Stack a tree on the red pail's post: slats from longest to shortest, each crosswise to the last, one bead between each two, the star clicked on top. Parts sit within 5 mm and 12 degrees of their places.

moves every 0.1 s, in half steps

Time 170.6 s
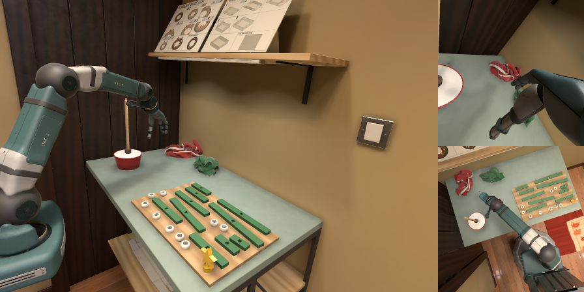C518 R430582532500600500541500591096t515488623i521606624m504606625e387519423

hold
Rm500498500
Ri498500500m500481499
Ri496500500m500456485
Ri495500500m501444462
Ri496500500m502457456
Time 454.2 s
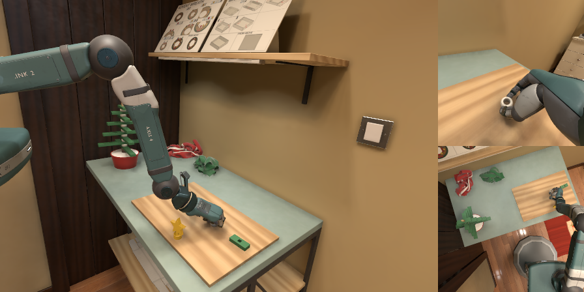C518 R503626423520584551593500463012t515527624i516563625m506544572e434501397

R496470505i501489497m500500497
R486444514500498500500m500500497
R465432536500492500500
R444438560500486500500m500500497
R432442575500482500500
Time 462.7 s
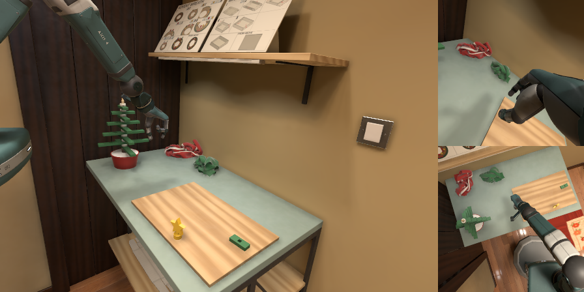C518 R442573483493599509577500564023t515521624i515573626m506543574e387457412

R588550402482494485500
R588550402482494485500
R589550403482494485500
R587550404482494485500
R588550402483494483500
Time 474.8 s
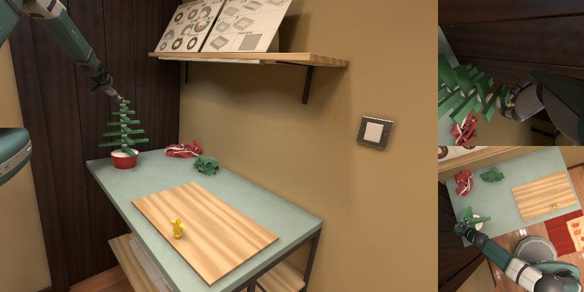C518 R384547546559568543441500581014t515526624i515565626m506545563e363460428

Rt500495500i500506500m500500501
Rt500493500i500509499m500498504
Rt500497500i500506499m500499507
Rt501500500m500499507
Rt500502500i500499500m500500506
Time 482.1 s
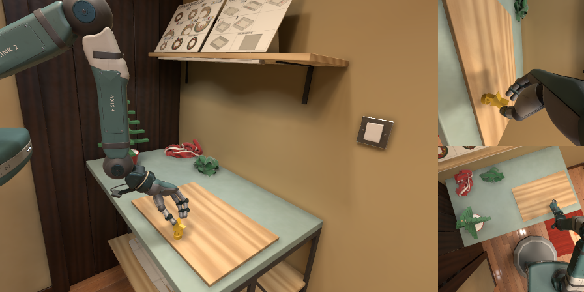C518 R473613407551579465556500583025t515527625i521567625m504567626e423480397

R501540498
R500536500
R500524500
hold
hold
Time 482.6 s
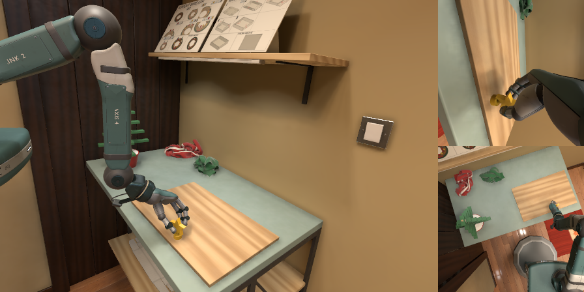C518 R473619407551579465556500583025t515527625i521567625m504567626e427487398

hold
hold
Rt500504500i500496501m500496500
R500500500
Rt500501500i499500500m500499500
Rt500506499i500497499m500497499
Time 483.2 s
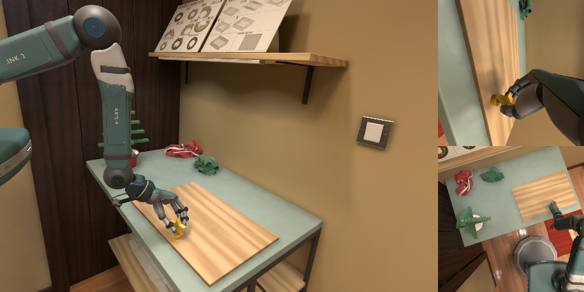C518 R473619407551579465556500583019t515530625i521564626m504564626e427487398

Rt500501500i500499500m500499500
Ri500498500
Rt500498500
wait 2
R503498499505508508500
R504498500511516517500
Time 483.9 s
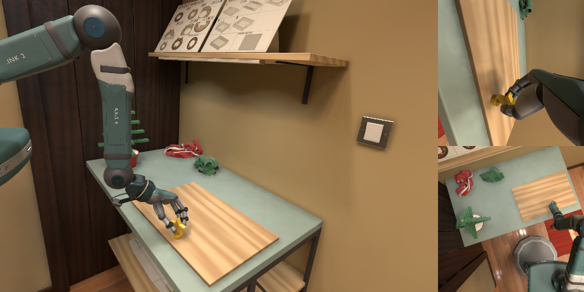C518 R473619407549580466558500582017t515531624i521563625m504563626e427486398

R506496500516522521500
R504496500519524522500
R505496498520528520500
R505498498520528520500
R505498498521530518500
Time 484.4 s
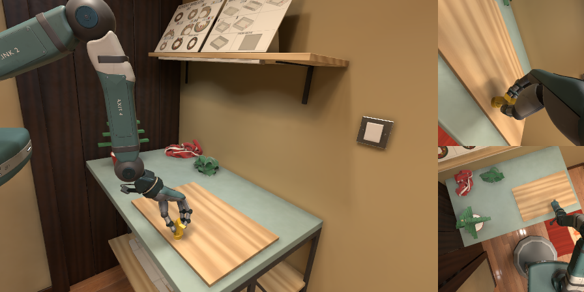C518 R474619407526592472574500567017t515531624i521563625m504563626e425482395

R505498498520530516500
R505498498520530514500
R505498498520532514500
R504498495521532512500
R504498495522532510500
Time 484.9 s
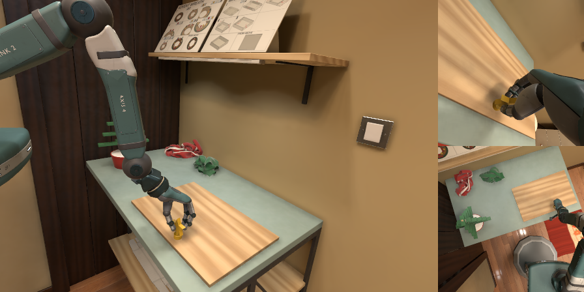C518 R474618407507599485590500544017t515531624i521563625m504563626e425481393

R501500496521532508500
R501500496521532508500
R502500494521532506500
R502500494522534504500
R500500494523534502500
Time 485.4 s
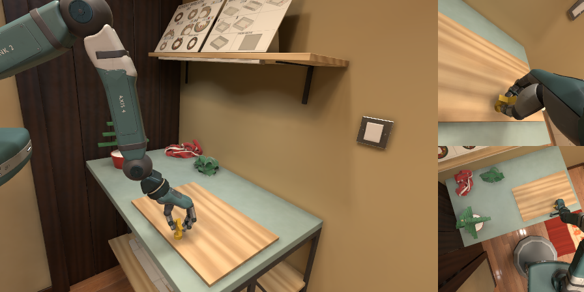C518 R475619407499600503599500516017t515531624i521563625m504563626e425481392

R500500496523532502500
R500500496523532502500
R500500496523532500500
R500502494524532498500
R498502493525530496500
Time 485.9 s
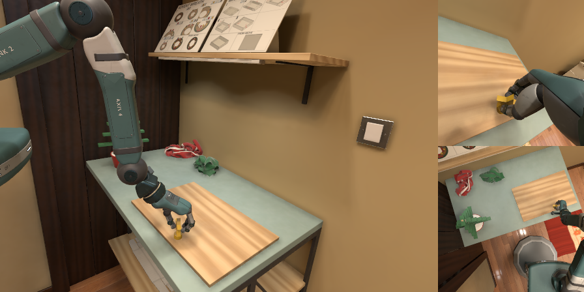C518 R475618406503597524599500488017t515531624i521563625m504563626e426482390

R496502494526530495500
R496502494526528493500
R498502495527528491500
R498504495527528491500
R497504497528526489500
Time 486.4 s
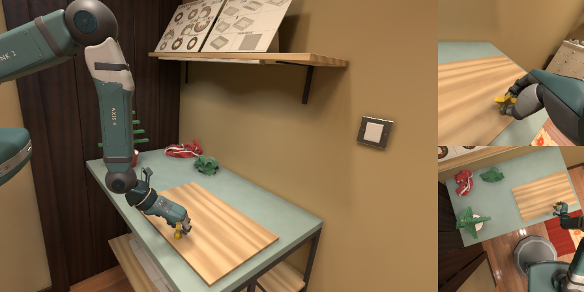C518 R474619406518588543593500463017t515531624i521563625m504563626e429486389

R495504496528524487500
R495504496529522485500
R495504496528522483500
R497504497525518484500
R496504499520512486500
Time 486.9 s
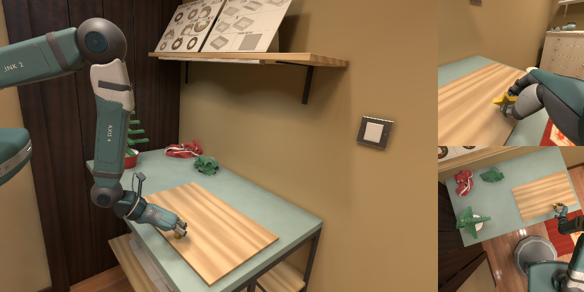C518 R474619406536574557584500446017t515531624i521563625m504563626e433495389

R498502499512508492500
hold
hold
hold
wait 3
R500500500500500500500t500505500i500495500m500494500
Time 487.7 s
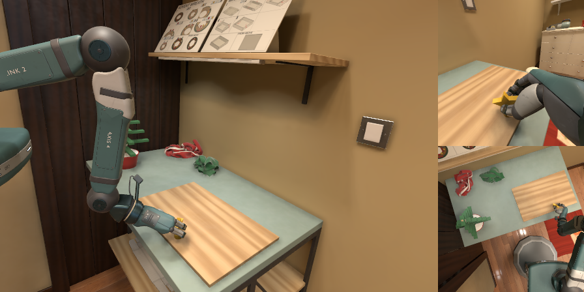C518 R474619405542568560582500443017t515531624i521562625m504563626e434498390

hold
Ri500495500m500494500
Ri500494500m500494499
Rt501507498i500495498m500497498
Rt502521492i499487494m500493496
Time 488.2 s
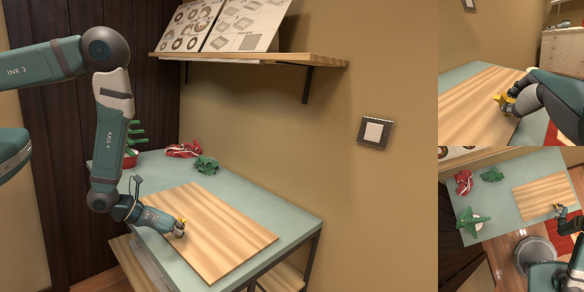C518 R474619405542568560582500443008t515533625i521557626m504557625e434498390

Rt504534484i499481490m501490494
Rt504536482i499478489m501489494
R499484504m501488494
R495456509500498500500i494480490m500486493
R481440529500492500500t507534483i499478490
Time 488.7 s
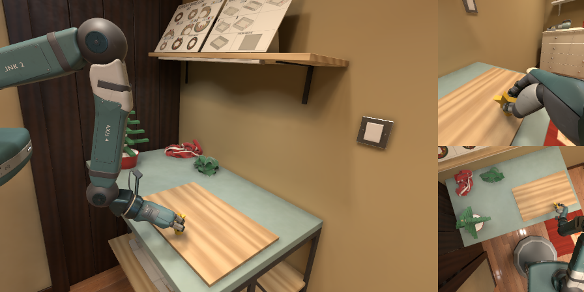C518 R473613407542568561583500444006t513536624i521556625m505558625e433494390

R463444559500484500500
R450454582500478500500
R446458593500474500500
R444458594500474500500
R444456594500474500500
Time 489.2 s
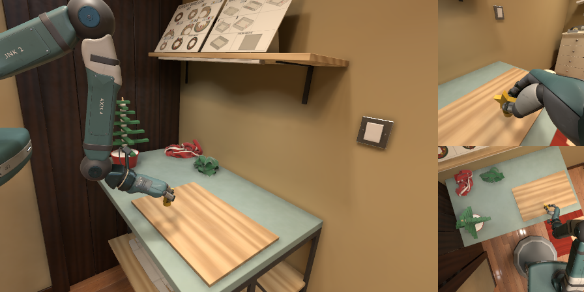C518 R460602427529568567592500461006t514536624i519557625m505557625e423481401

R444456594500472500500
R441458595500472500500
R441456595502472501500
R442456594502474501500
R444452594502474501500i501477489
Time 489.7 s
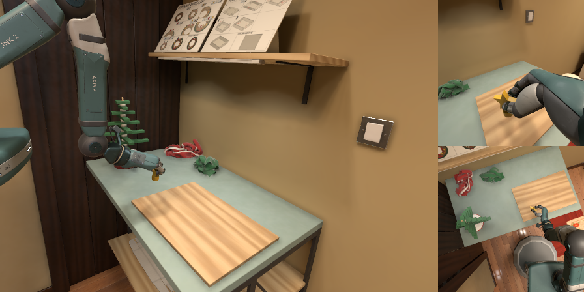C518 R446590450512568572599500484006t514536624i519557625m505557625e408470411

R444452594500474500500
R444448592500474500500
R444446592500474500500
R445444591500476500500
R446442589500476500500
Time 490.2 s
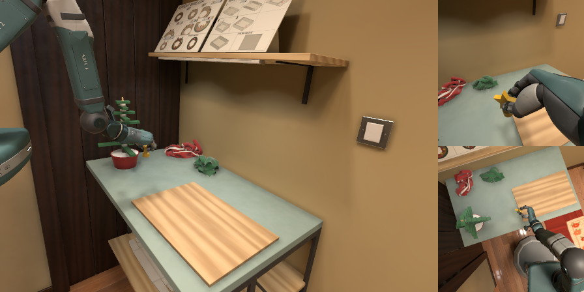C518 R432577473496568573600500506006t514536624i519557625m505557625e391460414

R446440589502478501500
R445438586502478501500
R447436585500480500500
R447434585500480500500
R447434585500480500500
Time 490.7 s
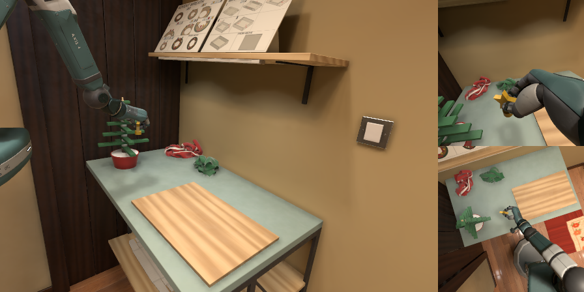C518 R419561494483568571597500524006t514536624i519557625m505557625e377453410

R448434583500482500500
R448432581499482502500
R448430581502484501500
R447430580502484501500
R448432581500484500500
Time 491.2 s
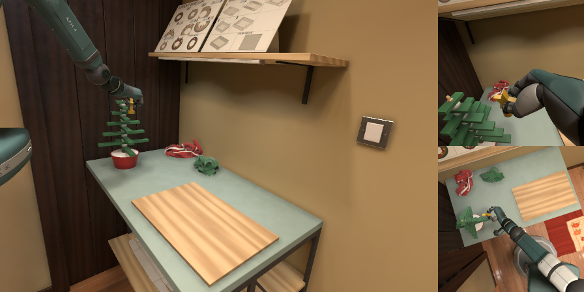C518 R406544515472568568593500538006t515536624i519557625m505557625e370450408

R448432581500484500500
R448432581500486500500
R445442584502486501500
R441458589502486501500
R445478586500486500500
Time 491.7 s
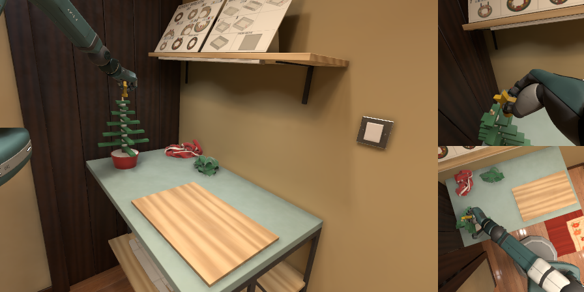C518 R392530536464568564587500550006t515536624i519557625m505557625e366451412

R454498572500488500500
R469508548
R485506522
hold
Rt507534483i500476488m499488494
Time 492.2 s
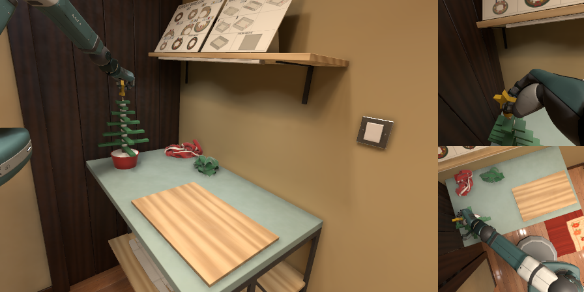C518 R387530545461568562585500553006t515536624i519557625m505557625e366455420

R499500497
hold
Ri498477488m501490495
hold
R500500500500500500500
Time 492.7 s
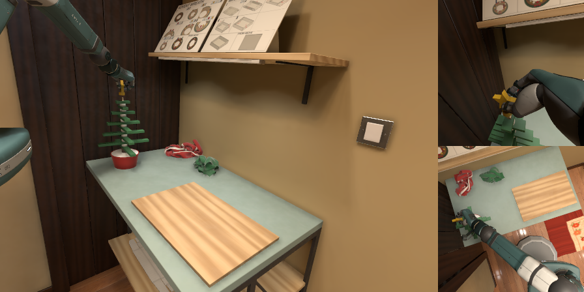C518 R386530545461568562585500553006t516536624i523556625m503556625e366455420

Ri497478489
hold
R501500498503500499500
R501502498506498496500
R501502496508498495500
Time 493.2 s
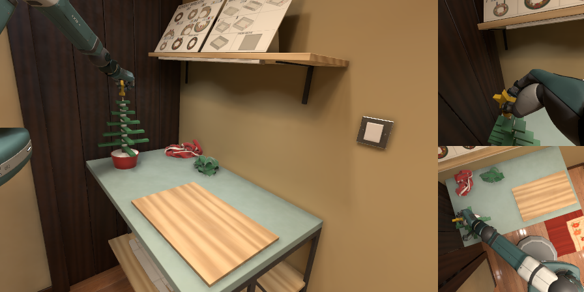C518 R387531545462567563584497554006t516536624i521556625m503556625e366455420

R501504496508498495500
hold
R501502498503500499500
hold
R498500499
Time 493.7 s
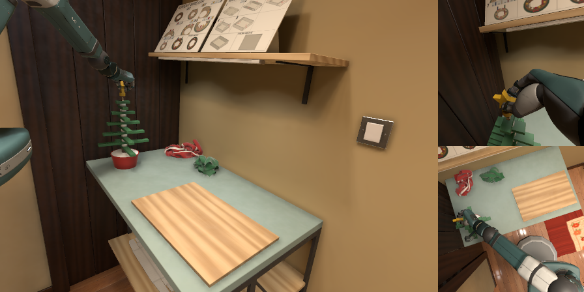C518 R387531544463565566584494554006t516536624i521556625m503556625e366455420

Rt505534482
hold
hold
hold
R500506500501500498500
R500514500499498497500
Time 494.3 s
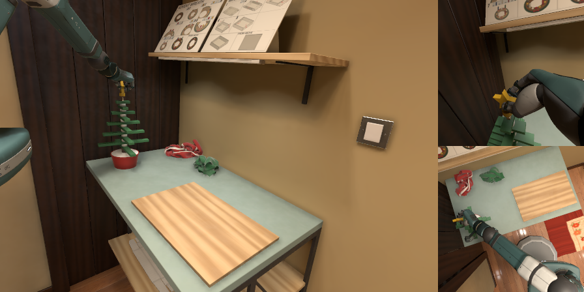C518 R387531545463565566584493554006t516536624i521557625m503557625e366455420

R500516500
R500514500500500500500t504533483i498476488m502489495
hold
hold
hold
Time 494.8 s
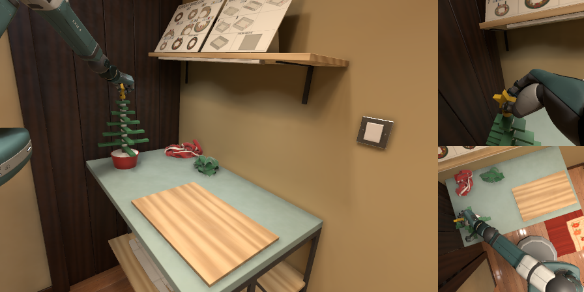C518 R387534545463566565583493555006t515536624i521557625m504557625e366456421

R500506500
R500512500
R501516498
R501516498
R501520498
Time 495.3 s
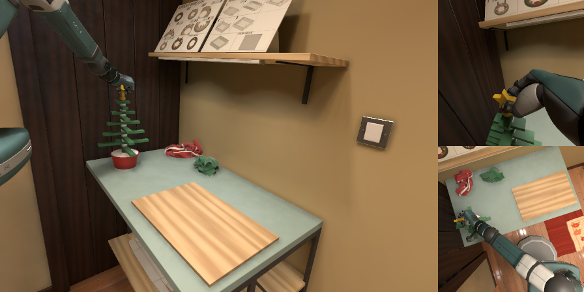C518 R387536544463565566583492555006t516537624i521557625m505557625e367456422

R500524500
R500524500
hold
Rt503533483i498477488m500487493
hold
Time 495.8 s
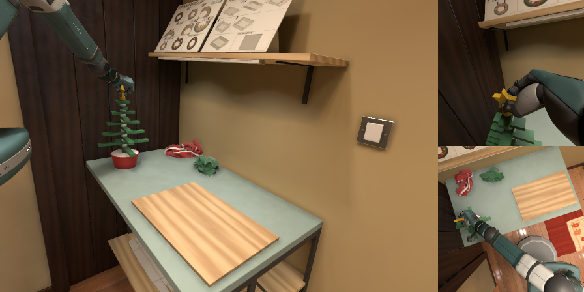C518 R387537544463565566583492554005t518537623i522557625m504557625e367457422

hold
R500512500
R500504500
R500496500
R500492500
R500490500
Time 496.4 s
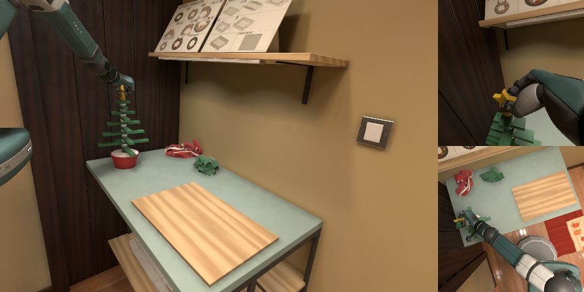C518 R387536545463566565583493555005t516537623i521557625m504557625e366456422

hold
hold
Rt502518493i499488495m501493497
Rt501500500i501500500m500499500
Rt500498500i500502500m500502500
Rt501497500i500504500m500504500
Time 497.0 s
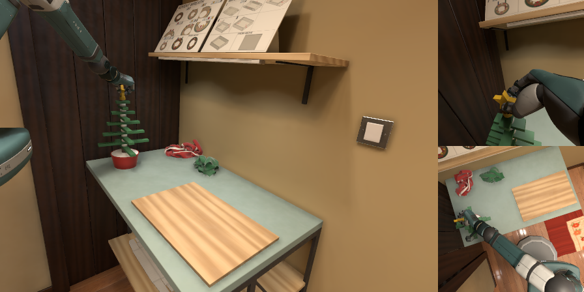C518 R387535545463566565583493555009t515534624i522559625m504558626e366456421

Rt501491500i500510500m500511499
Rt500487500i500514499m500513499
Rt499490500i500509500m500509500
Rt499496500i500503500
hold
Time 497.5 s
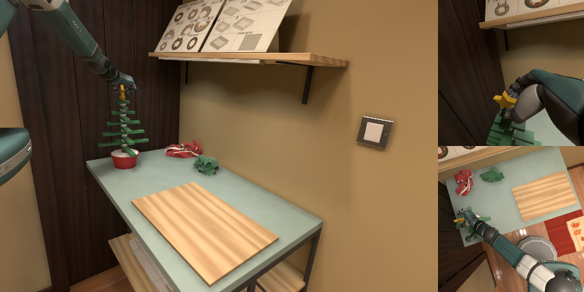C518 R386535545463566565583493555033t515523624i521571625m504571625e366456421

hold
R505494491
R513478477500502500500
R519464460500504500500
R519456449498504499500
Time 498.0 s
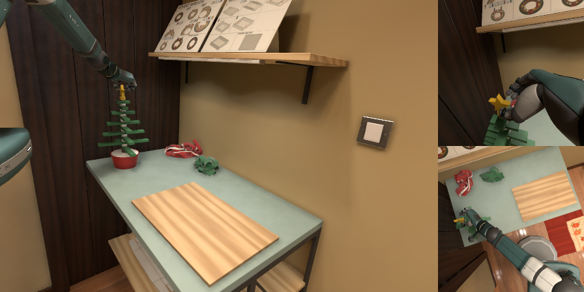C518 R389530539464566566585493553032t515523624i521570625m504571625e366453417

R507458441494502498500
R488466429488498498500
R472472419484494498500
R463476416480492497500
R462482424482492497500
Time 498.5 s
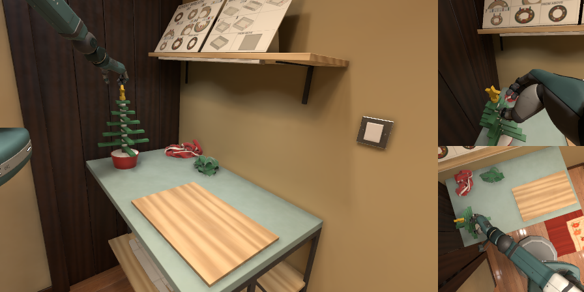C518 R385523520464574557583497556032t515524624i521570625m504571625e362446399

R469486439484492496500
R479492460488494498500
R487496482
hold
hold
